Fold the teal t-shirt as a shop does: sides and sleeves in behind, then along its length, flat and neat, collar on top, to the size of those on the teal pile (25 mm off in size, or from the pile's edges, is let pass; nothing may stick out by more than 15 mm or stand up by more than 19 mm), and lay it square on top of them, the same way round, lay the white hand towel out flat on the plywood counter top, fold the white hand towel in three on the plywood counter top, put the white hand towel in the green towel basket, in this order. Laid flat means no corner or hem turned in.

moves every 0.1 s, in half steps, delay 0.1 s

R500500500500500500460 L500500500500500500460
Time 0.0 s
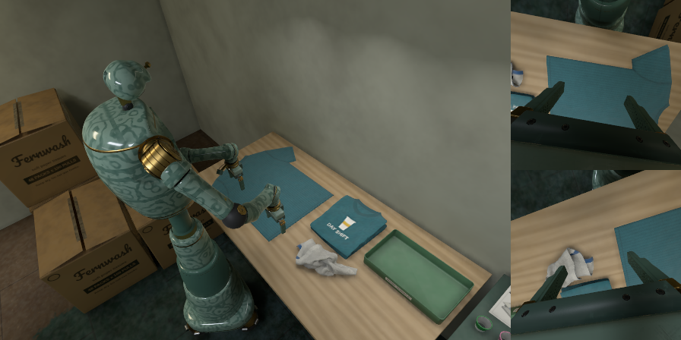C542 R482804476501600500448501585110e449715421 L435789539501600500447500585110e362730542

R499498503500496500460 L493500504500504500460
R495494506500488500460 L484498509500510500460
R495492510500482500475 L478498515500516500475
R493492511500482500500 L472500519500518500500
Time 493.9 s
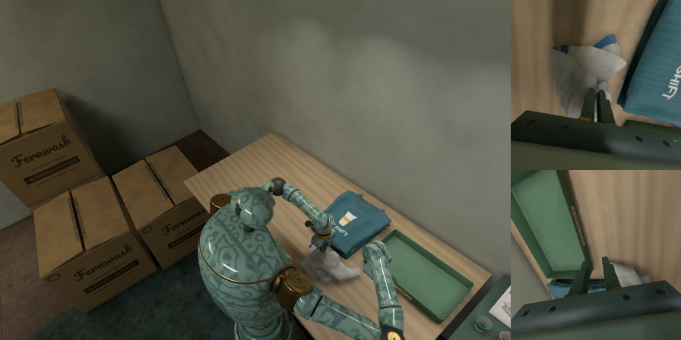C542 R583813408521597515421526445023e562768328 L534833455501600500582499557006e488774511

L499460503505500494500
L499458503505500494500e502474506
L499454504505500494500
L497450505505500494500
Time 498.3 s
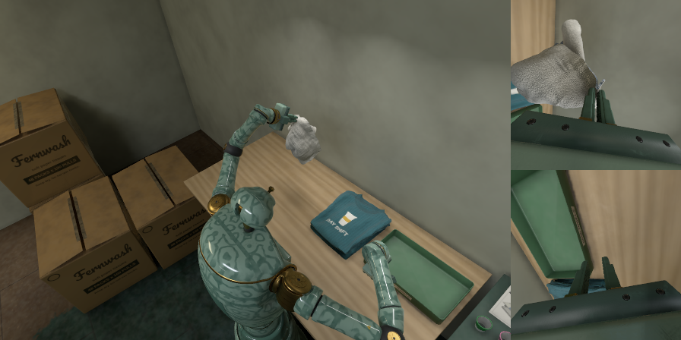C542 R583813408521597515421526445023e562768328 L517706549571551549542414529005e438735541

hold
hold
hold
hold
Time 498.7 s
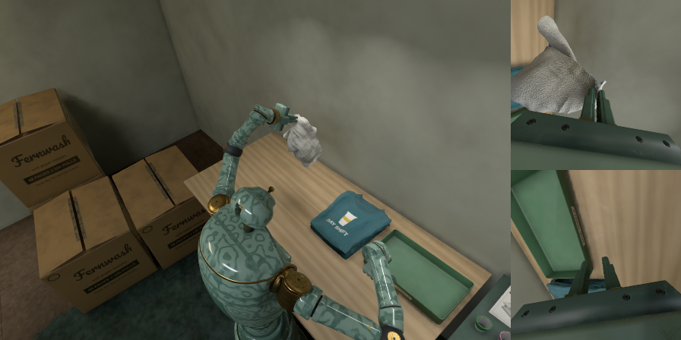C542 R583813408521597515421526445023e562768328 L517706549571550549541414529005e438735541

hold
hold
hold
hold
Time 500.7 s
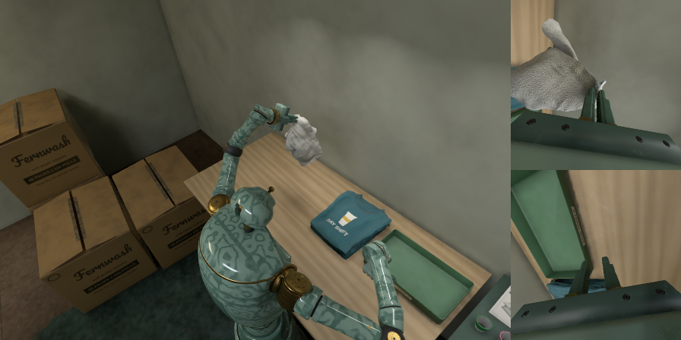C542 R583813408521597515421526445023e562768328 L517706549571550549541414529005e438735541

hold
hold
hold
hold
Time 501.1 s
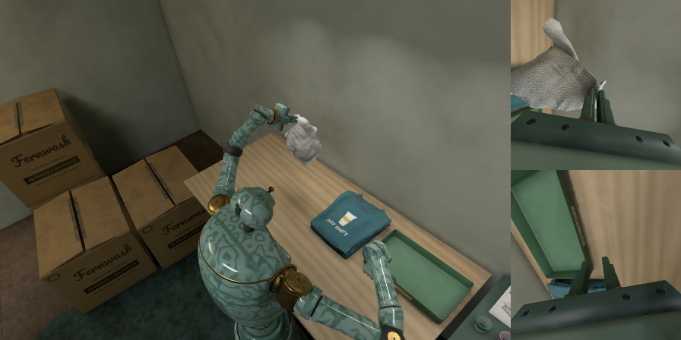C542 R583813408521597515421526445023e562768328 L517706549571550549541414529005e438735541

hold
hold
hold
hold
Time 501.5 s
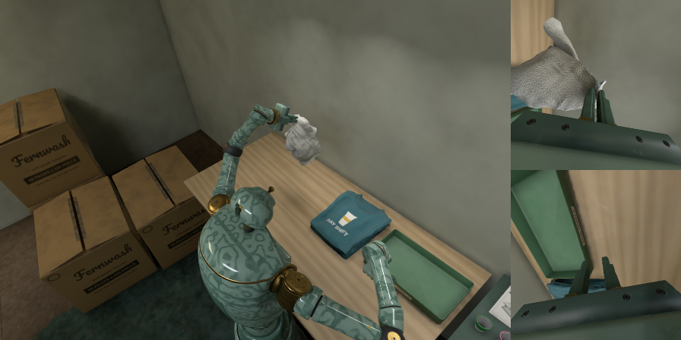C542 R583813408521597515421526445023e562768328 L517706549571550549541414529005e438735541

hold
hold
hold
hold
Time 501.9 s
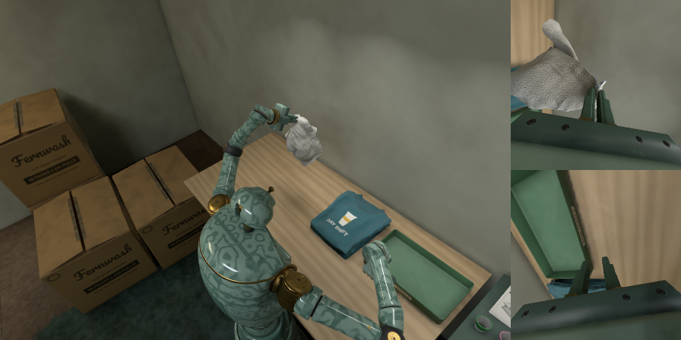C542 R583813408521597515421526445023e562768328 L517706549571550549541414529005e438735541

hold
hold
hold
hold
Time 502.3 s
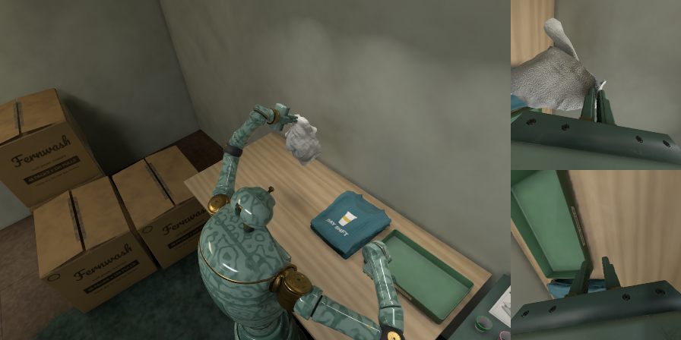C542 R583813408521597515421526445023e562768328 L517706549571550549541414529005e438735541

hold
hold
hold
L501498502
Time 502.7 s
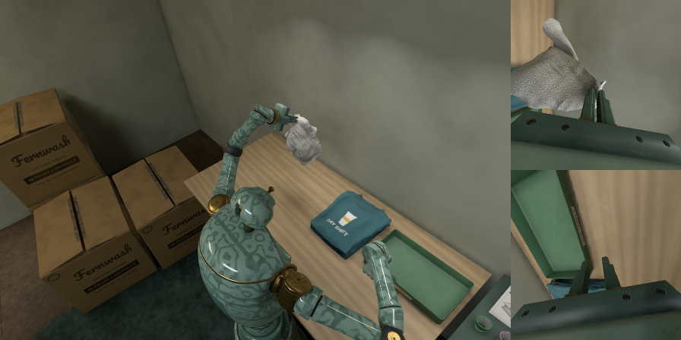C542 R583813408521597515421526445023e562768328 L517706549571550549541414529005e438735541

L512500524
L524502545
L532504557
L532506561
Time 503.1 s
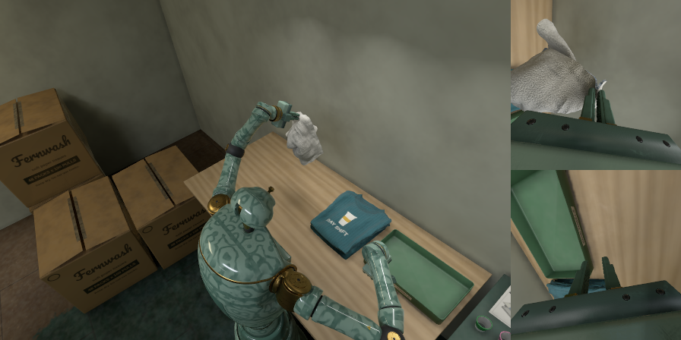C542 R583813408521597515421526445023e562768328 L522706557571551549542414529005e442737541

L527508561
L525512559
L520516559
L515518554
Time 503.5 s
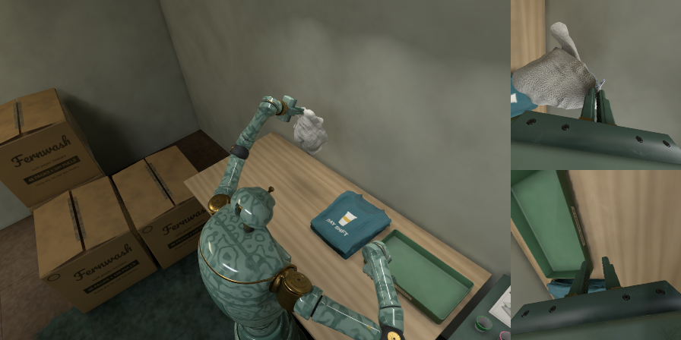C542 R583813408521597515421526445023e562768328 L528710571571551549542414529005e447740541

L504520547
L493524538
L478532530499500503500
L467544523496500508500
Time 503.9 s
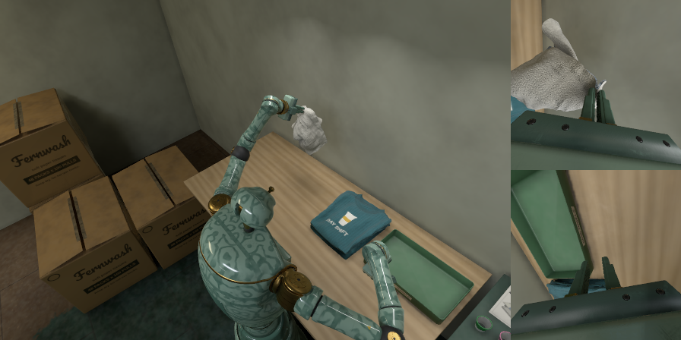C542 R583813408521597515421526445023e562768328 L527715580570551549542414529005e445744542

L458558513494500508500
L449570505494500508500
L442578501492500509500
L436584497493500511500
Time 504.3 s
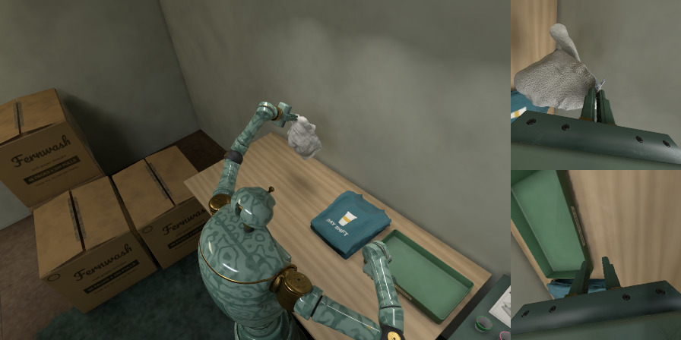C542 R583813408521597515421526445023e562768328 L516731582567557547547418533005e432752544

L434588495493500511500
L432590496492500509500
L432586498490500509500
L432582498491500511500
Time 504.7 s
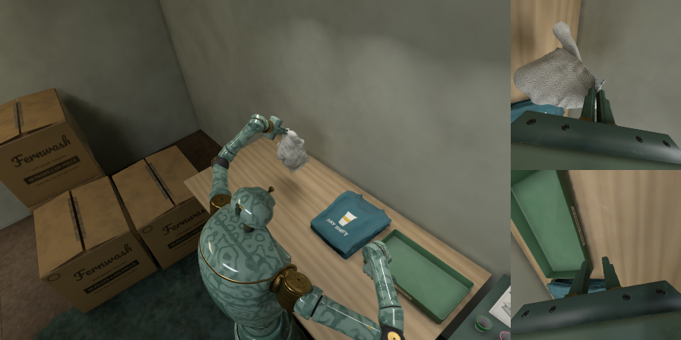C542 R583813408521597515421526445023e562768328 L502750582563564544552423537005e412759543

L432582496493502511500
L430584497493502511500
L427582495491500511500
L425582494491500511500
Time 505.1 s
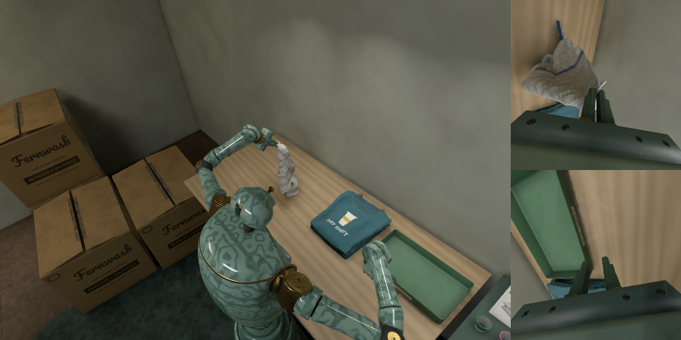C542 R583813408521597515421526445023e562768328 L487769581557571540558430541005e392756537

L424584492493500511500
L424582492493500511500
L424580492493500511500
L426578491492500509500
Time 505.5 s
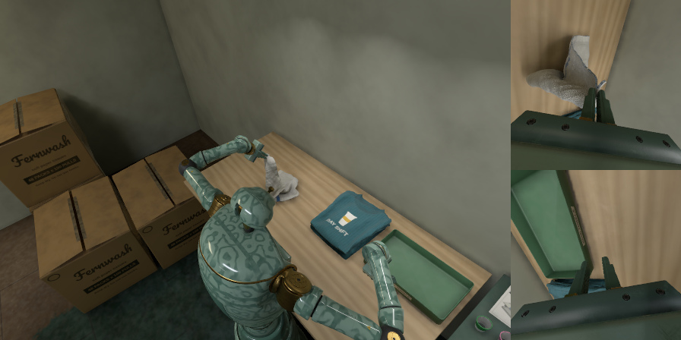C542 R583813408521597515421526445023e562768328 L471787579552577537564437544005e378743527

L428578491492500509500
L431574492493500511500
L433572493493500511500
L433572493493500511500
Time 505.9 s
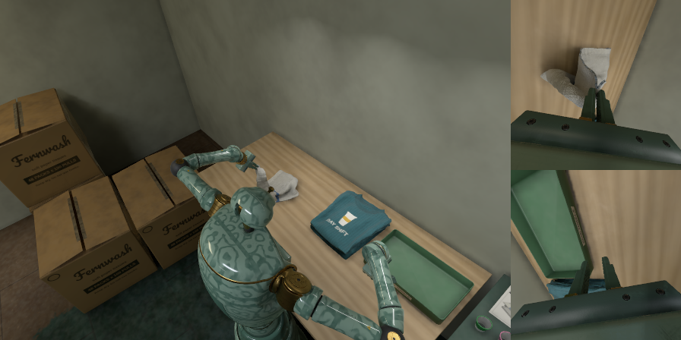C542 R583813408521597515421526445023e562768328 L456804578546583532568444547005e373738522

L436568495493500511500
L436566495495500510500
L437564494494500508500
L441560493494500508500
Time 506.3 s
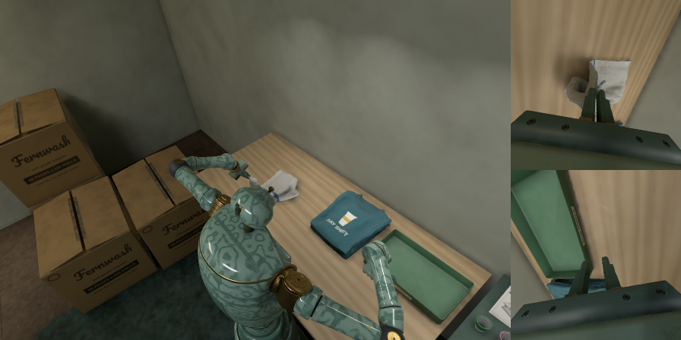C542 R583813408521597515421526445023e562768328 L442820577541587528571450549005e372737520

L444556496494500508500
L446554496494500508500
L448552495494500508500
L450550494496500508500
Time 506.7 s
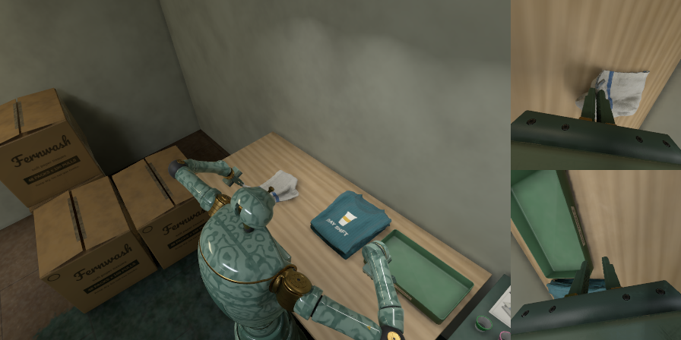C542 R583813408521597515421526445023e562768328 L430832576536590524574457552005e371739520

L453546496496500508500
L457542497496500508500
L460538498496500508500
L461536497495500506500
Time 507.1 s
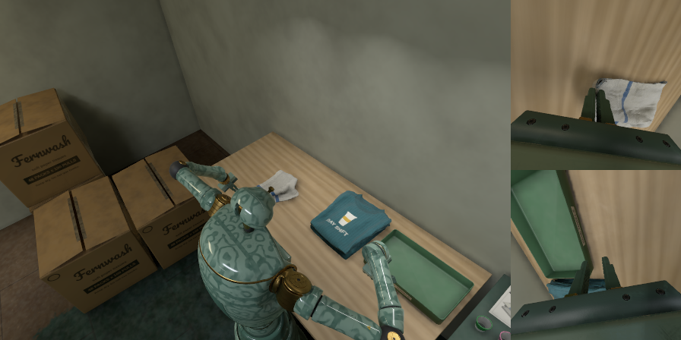C542 R583813408521597515421526445023e562768328 L420842576531593522576462553005e372741522

L465532496497500505505
L470528497497500505500
L483516499
L494504500
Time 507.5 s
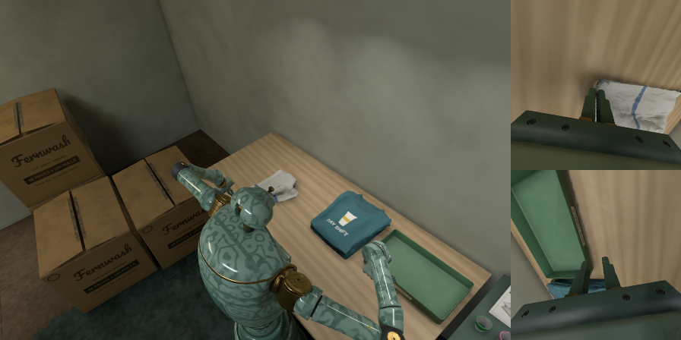C542 R583813408521597515421526445023e562768328 L414848575528594520577465553005e372744522

hold
hold
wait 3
L500498500500500500525
hold
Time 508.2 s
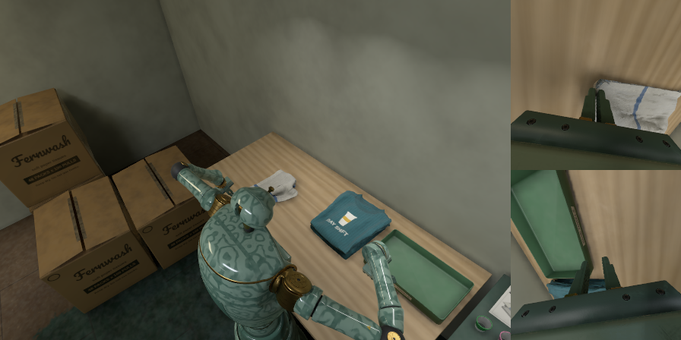C542 R583813408521597515421526445023e562768328 L414848575528594520577466553005e372744522

hold
hold
hold
hold
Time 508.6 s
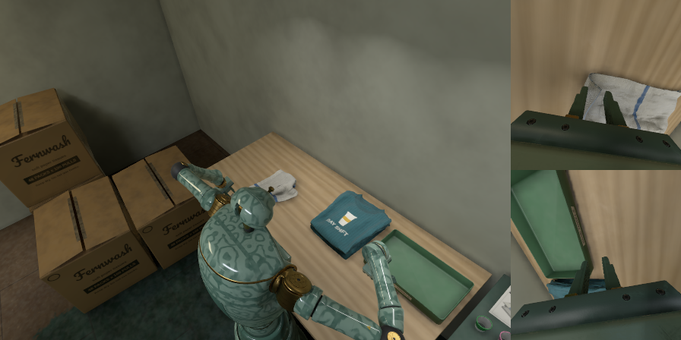C542 R583813408521597515421526445023e562768329 L414848575528594520577466553030e372744522

hold
hold
hold
hold
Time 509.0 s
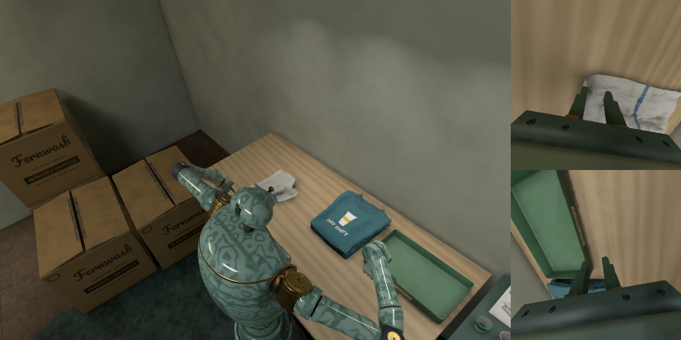C542 R583813408521597515421526445023e562768328 L414848575528594520577466553030e372744522

hold
L495488497
L492476494499500503500
L491470490497500503500
L489470491497498503500
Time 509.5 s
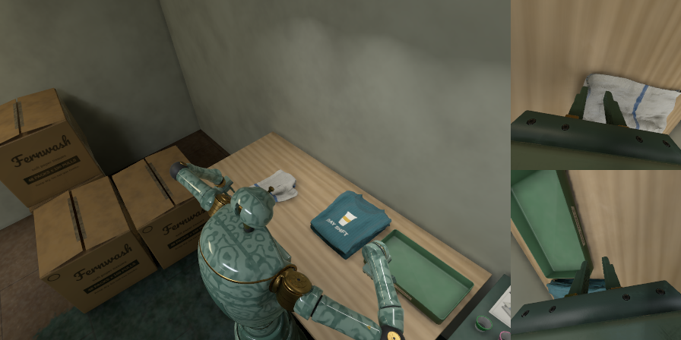C542 R583813408521597515421526445023e562768328 L413845574527594519578467554030e371741520

L491468492497498503500
L493464492497500505500
L497462490497500505500e488482481
L497464490497500505500e491484484
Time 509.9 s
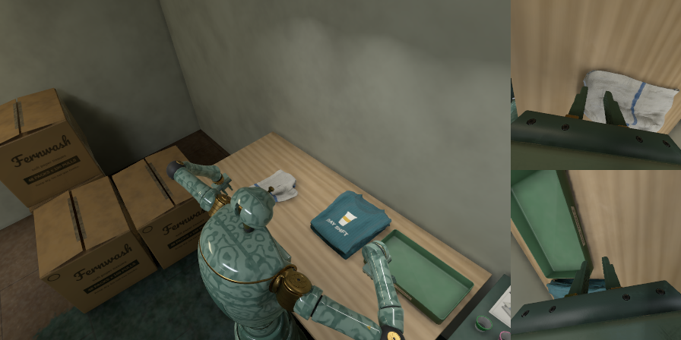C542 R583813408521597515421526445023e562768329 L411837573524596517578471555030e369736517

L499466490497500503500
L503466491496498501500
L510466486497494499500
L517466482497492499500
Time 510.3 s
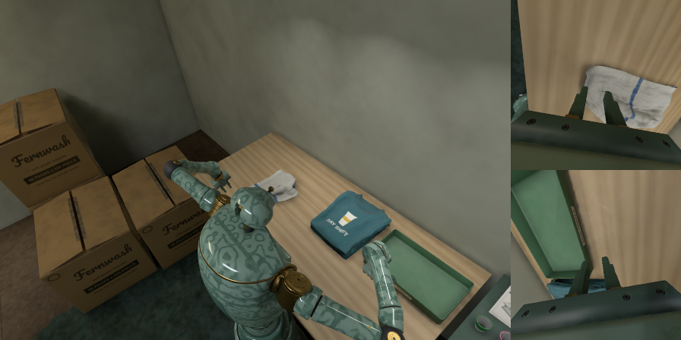C542 R583813408521597515421526445023e562768329 L412829570522596516578473557030e368732514

L527466479499490496500
L534466475499490496500
L542466468499490496500
L553468461498490494500
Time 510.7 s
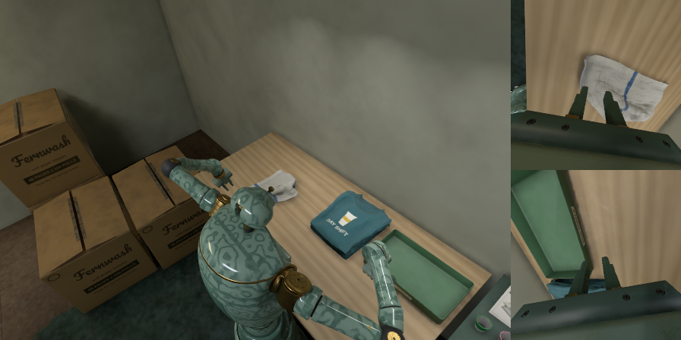C542 R583813408521597515421526445023e562768329 L418822565523596516573472562030e368726511

L562470458498490494500
L568470456499490496500
L575472452499490496500
L582474447498490494500
